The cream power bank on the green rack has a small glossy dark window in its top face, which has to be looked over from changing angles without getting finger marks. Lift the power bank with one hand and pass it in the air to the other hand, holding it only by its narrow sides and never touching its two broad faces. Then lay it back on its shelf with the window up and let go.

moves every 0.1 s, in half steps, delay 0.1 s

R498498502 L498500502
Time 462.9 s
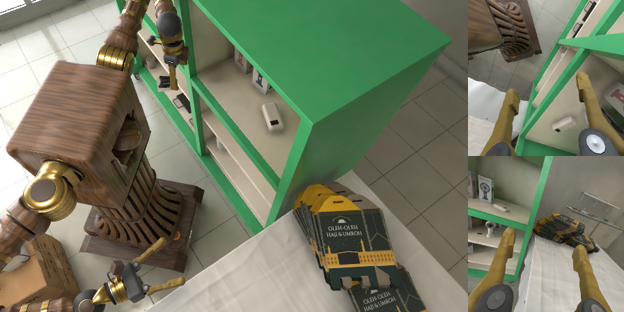C562 R463721294586507550551491414100e337706259 L452725449501600501519499598100e422679520

R496502499 L496502501
R496512499e531516483 L496512501e514498488
R496528499e531530483 L496526501e512514488
R496544499e531548483 L496542501e512530488
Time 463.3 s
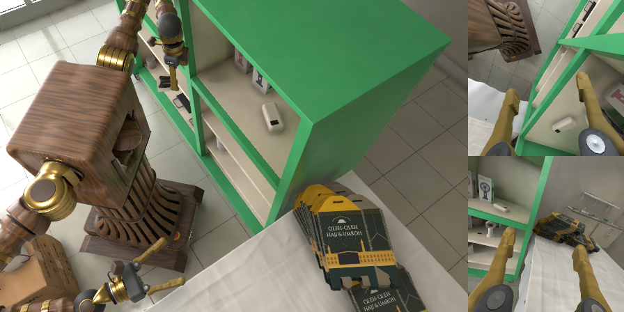C562 R463722294586507550551492414100e337706259 L452727449500600501519499598100e422679520

R496558499e531558483 L496554501e514538488
R498566502e533562483 L496564501e516542491
R498562502e533558483 L496560501e516540491
R498552500e531552483 L496552501e514536490
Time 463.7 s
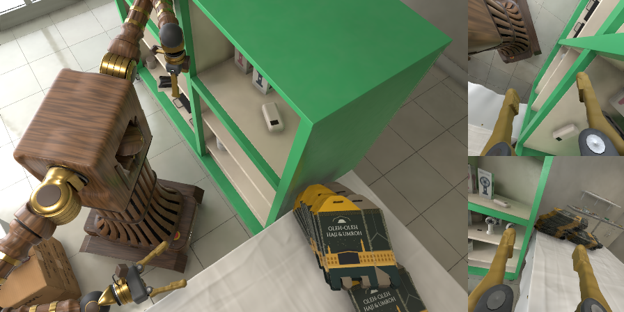C562 R463734294586507550551492414100e338718259 L452738449500600501519499598100e422690520

R496546499e529550485 L496546501e512532488
R496548499e529550485 L496546501e512534488
R496552499e529552485 L496550501e512536488
R496550499e529552485 L496550501e512536488
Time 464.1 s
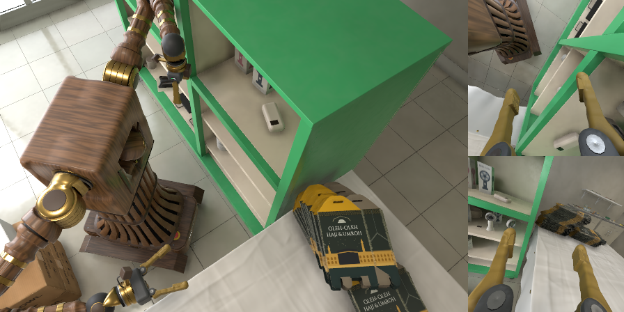C562 R463741294586507550551492414100e338724259 L452745449500600501519499598100e422697520

R498550500e529552485 L496550501e512536490
R498548502e529552485 L496548501e514536490
R498548500e529550485 L498546502e514534490
R496544499e527546486 L498542502e512532488
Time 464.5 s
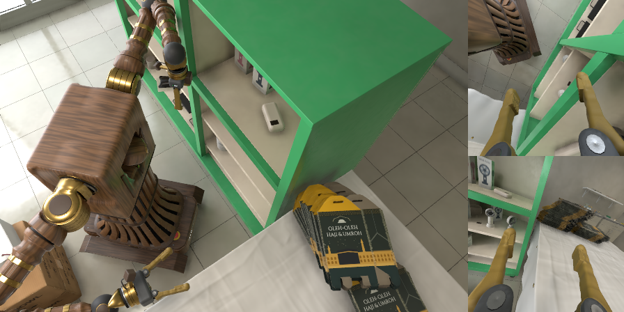C562 R463750294586507550551492414100e338733259 L452754449500600501519499598100e422706520

R496536499e527544486 L498534500e510528488
L496520499e510514488
hold
L496500501
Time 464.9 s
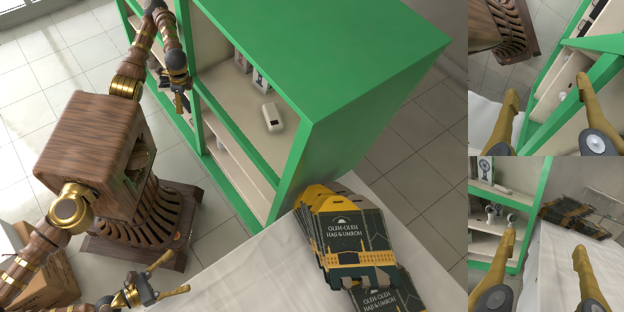C562 R463756294586507550551491414100e338741259 L452760449500600501519499598100e422713520

hold
R498502500
hold
hold
L498496500500498498500
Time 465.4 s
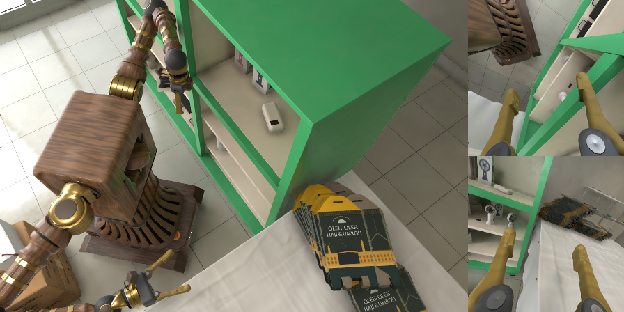C562 R463756294586507550551492414100e338741259 L452760449500600501519499598100e422713520

L503484496503496494500
L512464490506490489500e517448471
L520438477509484481500e522426457
L525416462510480475500e525406437
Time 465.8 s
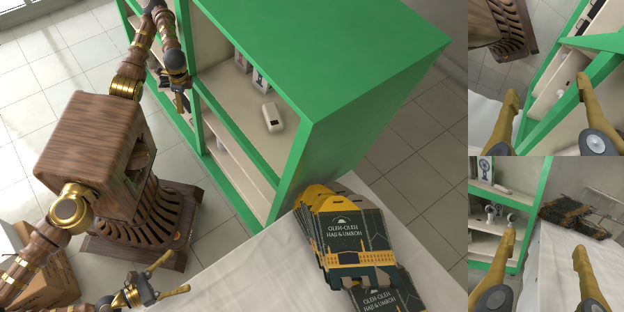C562 R463756294586507550551492414100e338741259 L454755448506600504513495599100e422708517

L522400441509478469500e526392419
R496498499 L512392419508480465500e527386401
L499392398506482465500e527388389
L482400383502486466500e527396379
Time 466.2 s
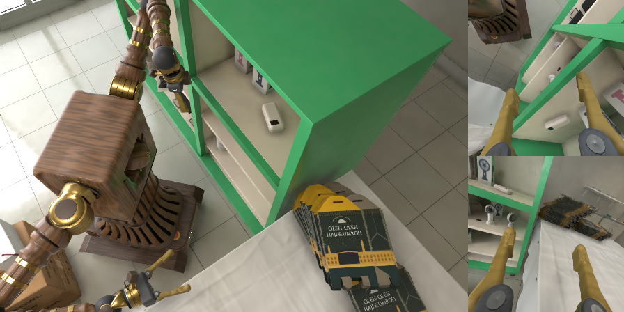C562 R463756294586507550551492414100e338741259 L457740438521597511501488599100e424694508

L467416376499492471500e525412379
L456434381496496475500e524430384
L453452396495500483500e524450399
L457468419496502489500e524468421
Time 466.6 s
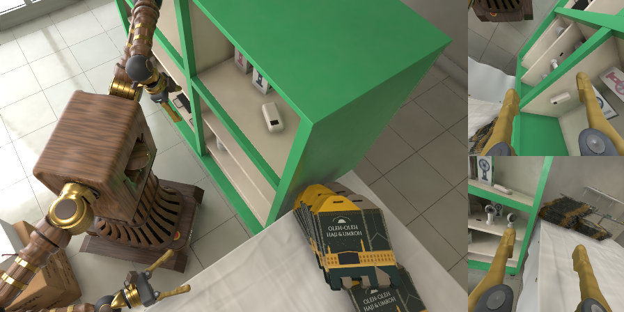C562 R463756294586507550551492414100e338741259 L451725415538591513494488599100e425674484

L468482448495502493500e521484449
L482492475
hold
L496498499
